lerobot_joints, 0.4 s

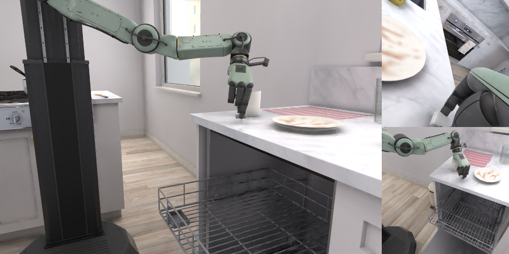R joints -62 57 36 -37 -98 87, 513 561 949, -5 -7 -100, 86 -51 -1, 9, tips 20 37 149, 21 77 150, 8 53 78, -13 50 70. Torso joints 673. Camera 1250 48 1082, -89 40 -20, 41 91 0
{"j1.pos": -62.2, "j2.pos": 57.1, "j3.pos": 36.0, "j4.pos": -36.8, "j5.pos": -98.1, "j6.pos": 87.4, "grip.pos": 8, "thumb_x.pos": 19.5, "thumb_y.pos": 36.8, "thumb_z.pos": 148.5, "index_x.pos": 21.4, "index_y.pos": 76.6, "index_z.pos": 150.2, "middle_x.pos": 8.2, "middle_y.pos": 52.9, "middle_z.pos": 77.8, "ring_x.pos": -13.3, "ring_y.pos": 49.6, "ring_z.pos": 69.9, "t1.pos": 673.3}

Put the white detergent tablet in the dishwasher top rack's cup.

{"j1.pos": -62.0, "j2.pos": 49.8, "j3.pos": 56.0, "j4.pos": -39.7, "j5.pos": -105.3, "j6.pos": 72.9, "grip.pos": 0, "thumb_x.pos": 20.6, "thumb_y.pos": 48.9, "thumb_z.pos": 145.5, "index_x.pos": 23.0, "index_y.pos": 64.4, "index_z.pos": 147.0, "middle_x.pos": 8.2, "middle_y.pos": 53.9, "middle_z.pos": 76.1, "ring_x.pos": -14.3, "ring_y.pos": 52.3, "ring_z.pos": 67.2, "t1.pos": 673.2}
